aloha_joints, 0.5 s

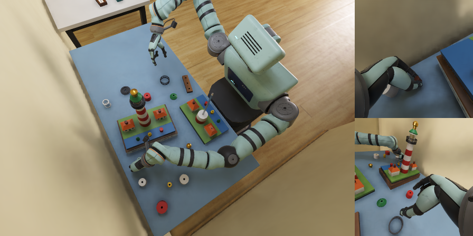R joints 88 126 -53 122 155 -60 26, 460 -301 200, -13 41 -90, 96 30 0, 40, tips 13 3 105, 13 75 106, 5 37 62. L joints 98 29 -50 51 69 -75 76, 796 58 24, 4 -26 -97, -99 -16 0, 3, tips 13 -28 105, 13 -48 106, 5 -37 57. Torso joints 75. Base. Camera 712 222 819, -24 -31 -92, -85 52 5
[1.704, 0.507, -0.874, 0.889, 1.209, -1.307, 1.331, 0.03, 0.013, -0.028, 0.105, 0.013, -0.048, 0.106, 0.005, -0.037, 0.057, 1.529, 2.193, -0.921, 2.132, 2.697, -1.054, 0.453, 0.50, 0.013, 0.003, 0.105, 0.013, 0.075, 0.106, 0.005, 0.037, 0.062, 0.075, 0.000, 0.000, 0.000]

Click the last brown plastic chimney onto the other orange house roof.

[1.681, 0.695, -0.817, 1.244, 1.429, -1.485, 1.296, 0.00, 0.015, -0.039, 0.101, 0.015, -0.036, 0.101, 0.005, -0.037, 0.054, 1.529, 2.192, -0.920, 2.132, 2.696, -1.054, 0.454, 0.50, 0.013, 0.003, 0.105, 0.013, 0.075, 0.106, 0.006, 0.037, 0.062, 0.075, 0.000, 0.000, 0.000]
